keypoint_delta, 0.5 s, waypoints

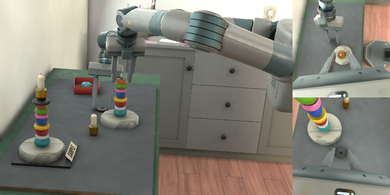R -128 713 1751, -4 92 -39, -100 0 9, 51. L -56 561 1653, -8 92 38, 98 1 19, 47. Camera 743, 2 36 93, 100 -6 0

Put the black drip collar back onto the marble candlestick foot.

R503441496494501500506501500 L500504445505499501496499500
